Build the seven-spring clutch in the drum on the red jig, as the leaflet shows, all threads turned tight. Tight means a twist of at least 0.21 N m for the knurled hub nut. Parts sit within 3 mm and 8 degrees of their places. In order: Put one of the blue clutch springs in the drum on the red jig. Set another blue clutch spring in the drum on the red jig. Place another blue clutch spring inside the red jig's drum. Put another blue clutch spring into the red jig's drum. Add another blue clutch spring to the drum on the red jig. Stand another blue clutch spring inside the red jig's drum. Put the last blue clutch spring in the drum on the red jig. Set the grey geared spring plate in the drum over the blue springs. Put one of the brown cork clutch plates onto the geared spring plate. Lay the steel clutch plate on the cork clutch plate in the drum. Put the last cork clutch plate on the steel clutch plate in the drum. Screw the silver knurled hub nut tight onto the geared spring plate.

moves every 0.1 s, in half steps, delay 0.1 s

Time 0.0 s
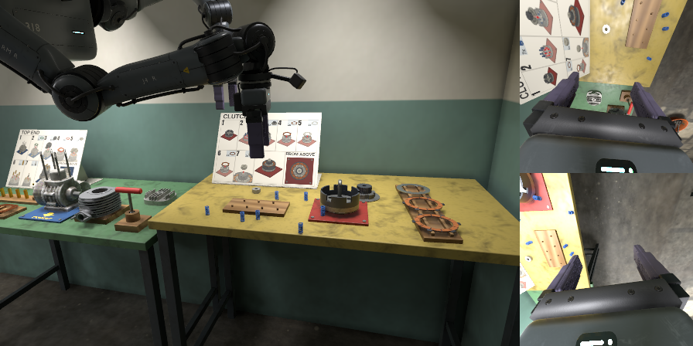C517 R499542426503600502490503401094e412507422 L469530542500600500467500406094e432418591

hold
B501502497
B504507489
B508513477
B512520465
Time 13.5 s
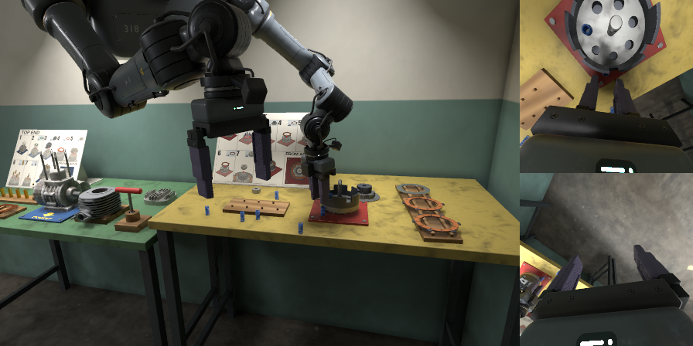C517 R491542369504600500422503437094e426507427 L540592478509599505551500414030e546503544

hold
L500488497e510488495
L501478496e519478490
L503490497e515484492
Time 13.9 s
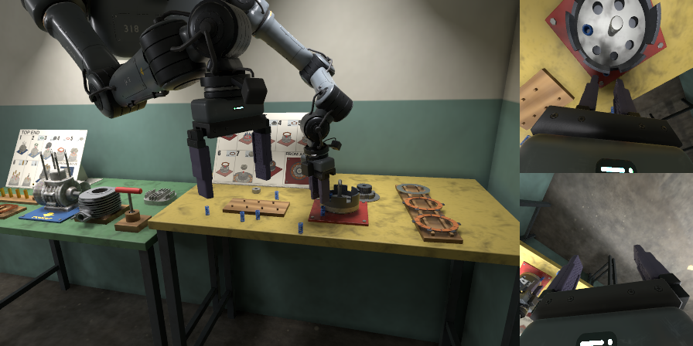C517 R491542369504600500422503437094e426507427 L540591478509599505551500414030e547502544

L502508501e507492495
L499510502e503496497
hold
hold
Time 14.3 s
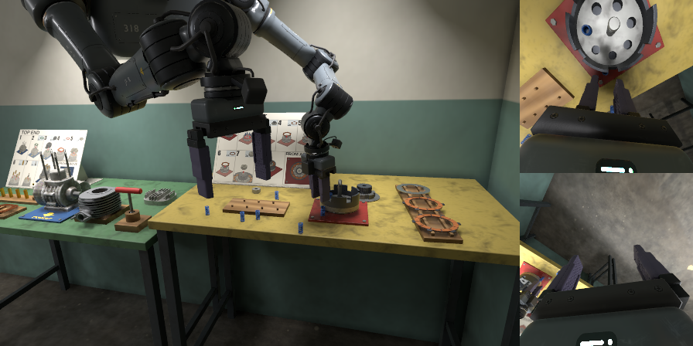C517 R491542369504600500422503437094e426507427 L540591478509599505551500414030e549499543

hold
hold
L499494502
L499490502e510490498
L499498502e511488496
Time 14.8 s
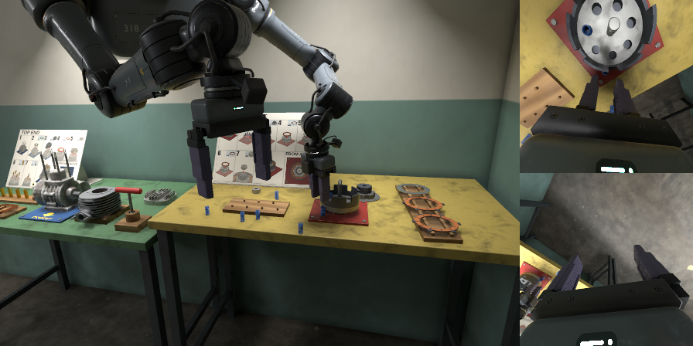C517 R491542369504600500422503437094e426507427 L540590478509599505551500414030e549499543

L500508500e507492495
hold
hold
hold
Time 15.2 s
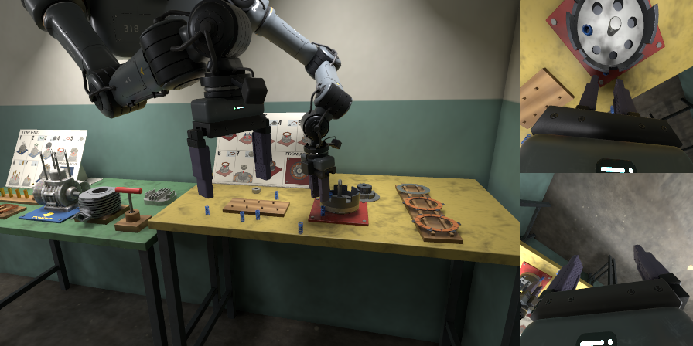C517 R491542369504600500422503437094e426507427 L540591478509599505551500414030e551497542

L500494500
L500490500
L500498500
L500508500
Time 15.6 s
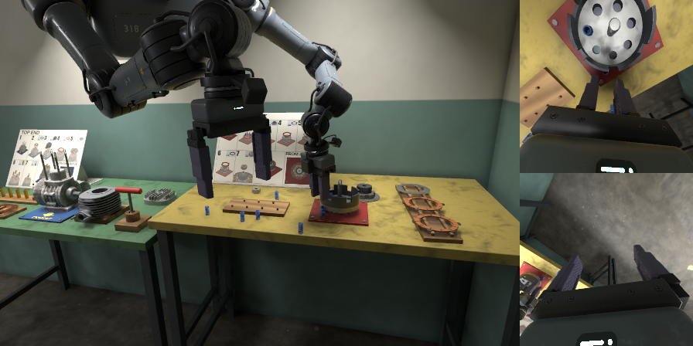C517 R491542369504600500422503437094e426507427 L540590478509599505551500414030e551497542

hold
hold
hold
L500496500
L500492500
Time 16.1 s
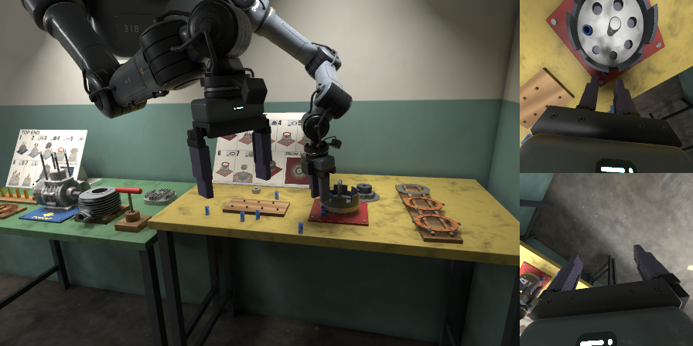C517 R491542369504600500422503437094e426507427 L540591478509599505551500414030e551497542

L501498498
L500506500
L499508502
hold
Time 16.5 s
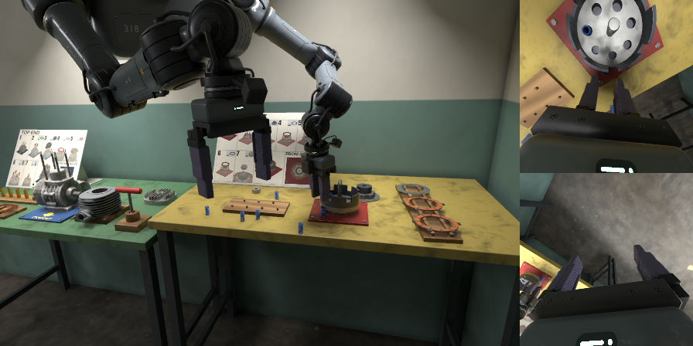C517 R491542369504600500422503437094e426507427 L540591478509599505551500414030e551497542

hold
hold
L501494498499500502500
L500490500
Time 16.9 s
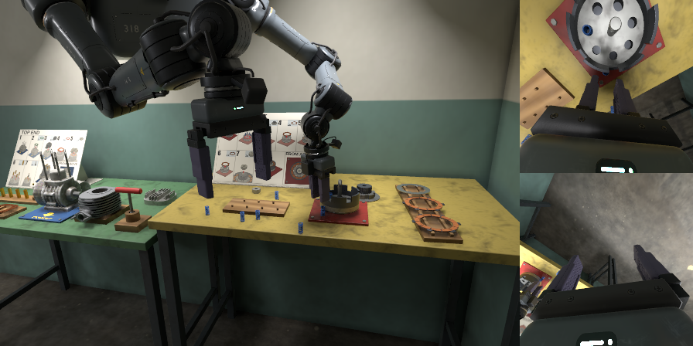C517 R491542369504600500422503437094e426507427 L540591478509599505551500414030e550497542

L500496500
L498506499
L500508500
L500504500
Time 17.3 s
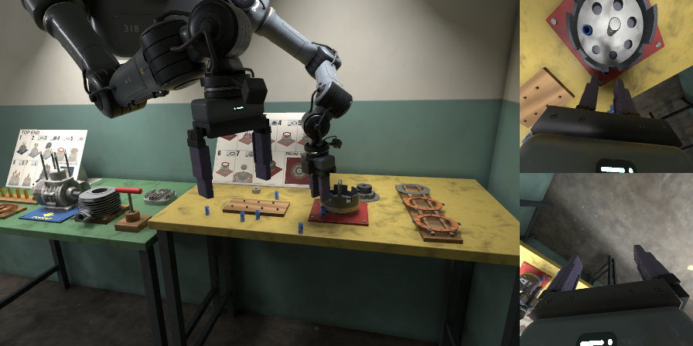C517 R491542369504600500422503437094e426507427 L540591478509600505551500414030e551497542

hold
hold
L500494500
L500490500
L501496498
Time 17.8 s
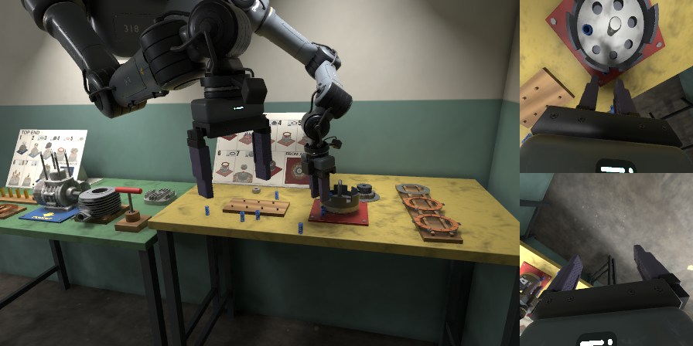C517 R491542369504600500422503437094e426507427 L540591478509600505551500414030e551497542

L500506500
L499508502
hold
hold
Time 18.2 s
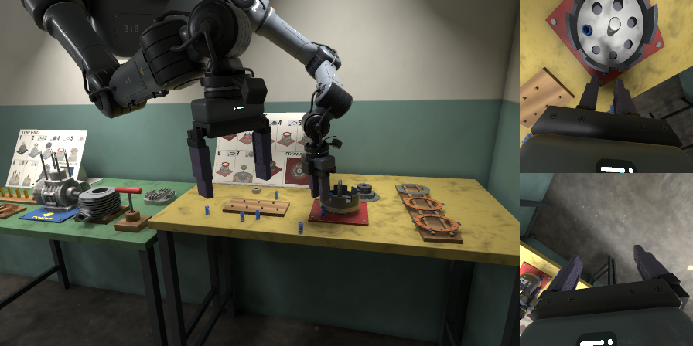C517 R491542369504600500422503437094e426507427 L540591478509600505551500414030e551497542

hold
L500494500
L500490500
L500498500
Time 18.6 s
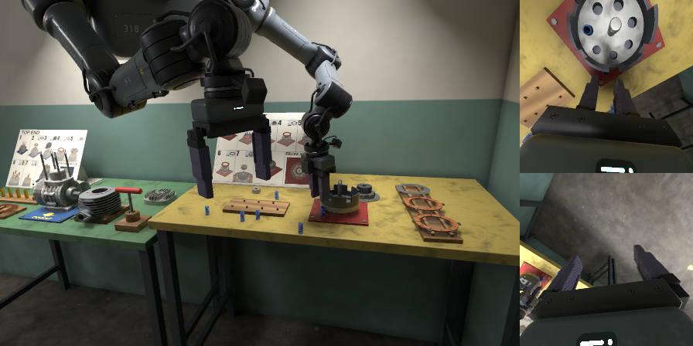C517 R491542369504600500422503437094e426507427 L540590478509600505551500414030e551497542

L500508500503500500500
hold
L500502500500500500500
hold
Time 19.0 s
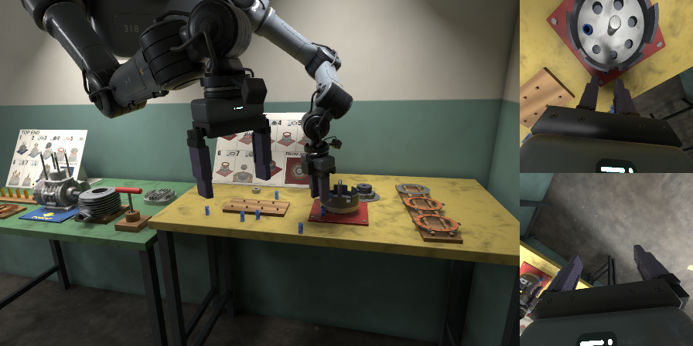C517 R491542369504600500422503437094e426507427 L540591478509599506551500414030e550497541

hold
hold
L500494497
L500490497
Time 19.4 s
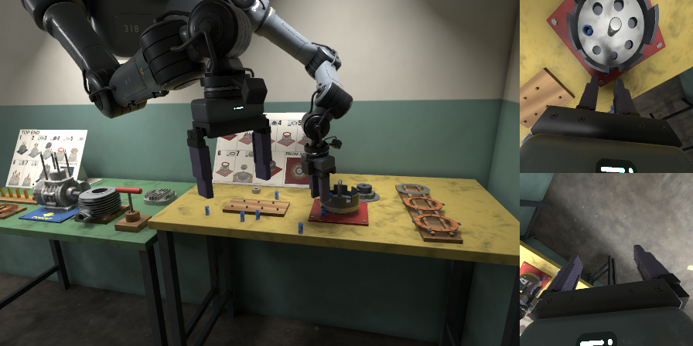C517 R491542369504600500422503437094e426507427 L540591478509599506551500414030e551497542

L501498498
L501508498
L500508500
hold
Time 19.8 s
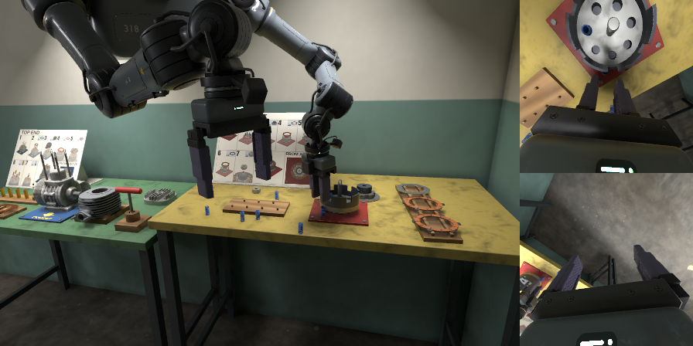C517 R491542369504600500422503437094e426507427 L540591478509599506551500414030e551497541

hold
L502506504500494500491
L502516507500490500500
L502530507
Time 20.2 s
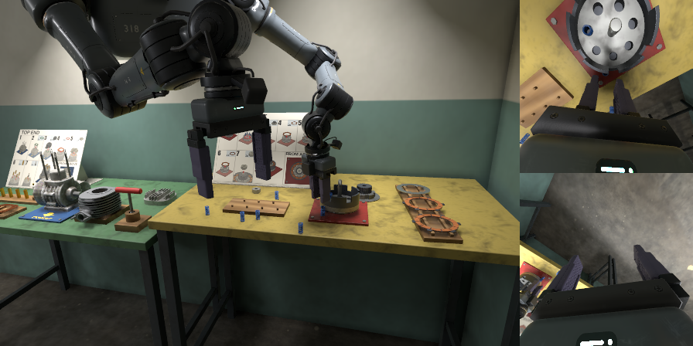C517 R491542369504600500422503437094e426507427 L541592478509599506553500415030e550498542

L502542504
L500540503
L500528500498498499500
L500514497
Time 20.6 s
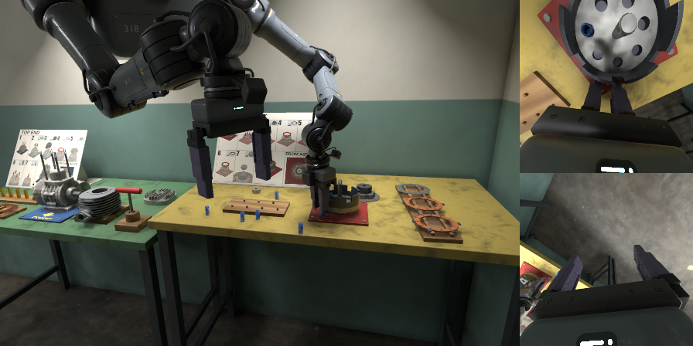C517 R491542369504600500422503437094e426507427 L541600479508599506555500416021e549500542

L500504500500500500500
hold
L500498500500500500479
hold
hold
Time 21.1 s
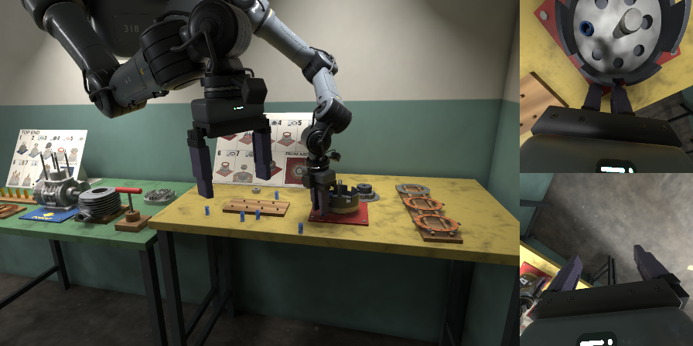C517 R491542369504600500422503437094e426507427 L541601479509599506555500417021e548501542

hold
hold
hold
hold
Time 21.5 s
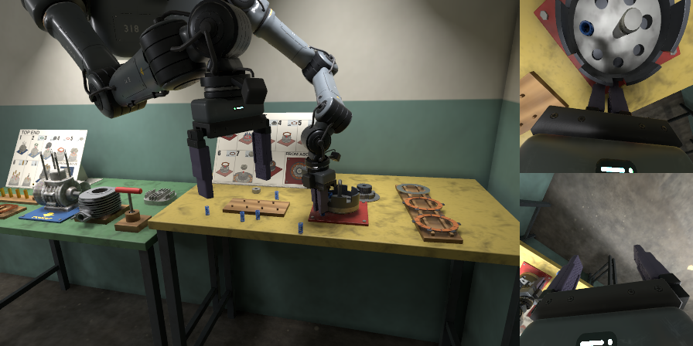C517 R491542369504600500422503437094e426507427 L541601479509599506555500417012e548501542

hold
L500478500
L500454500
L503434500
L503422500e530458497
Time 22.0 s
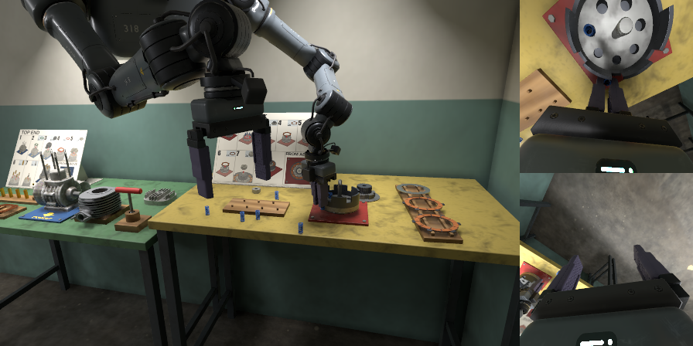C517 R491542369504600500422503437094e426507427 L541594479509599506555500417012e549499542

L512416508500504500500e542432497
L527414515502508501500e546416505
L544422528502510501500e538410520
L559438538502510501500e525416538
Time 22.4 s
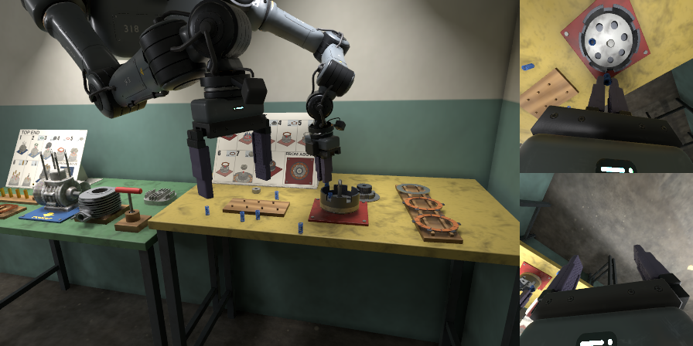C517 R491542369504600500422503437094e426507427 L545576481509599505552499414012e557485543

L571472546502510501500
L573506545500512500500
L558546534500510500500
L537572522500510500500
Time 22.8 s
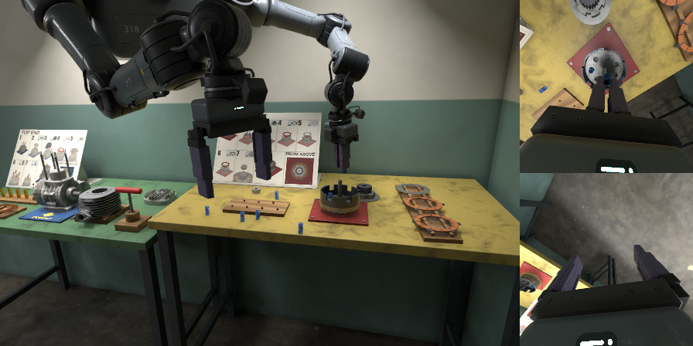C517 R491542369504600500423503437094e426507427 L560572491509599505545500411012e560471552

L516576509
L505564504498504499500
L502546501
L502532501
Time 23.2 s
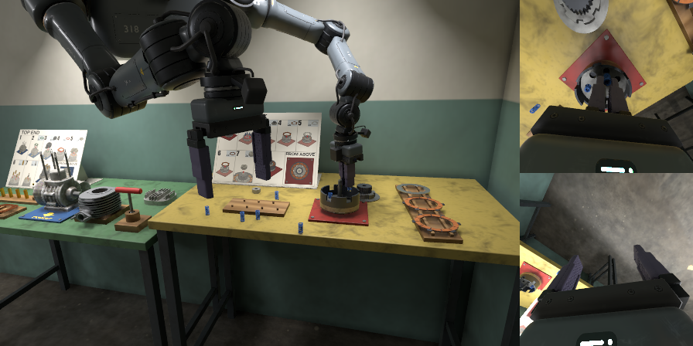C517 R491542369504600500422503437094e426507427 L563587493509599505541500409012e559476551

L500516500
L498504499
hold
hold
hold
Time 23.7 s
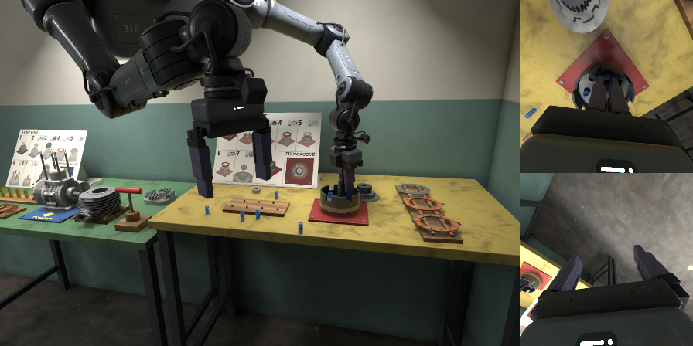C517 R491542369504600500422503437094e426507427 L563590493509599504541500409012e558478551

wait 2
L500508500
L500516500
L500520500
L500516500
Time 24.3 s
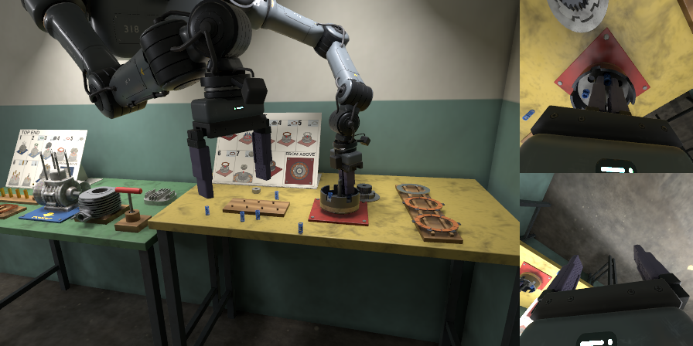C517 R491542369504600500422503437094e426507427 L563593493509599504541500409012e558479550

L499508502
hold
hold
hold
L501506498
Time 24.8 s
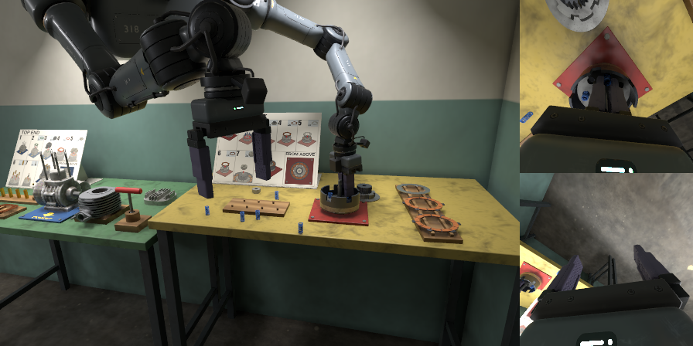C517 R491542369504600500422503437094e426507427 L563594493509599504541500409012e558480550

L501512498
L500512500
L499510502500500500510
L500506500500500500505
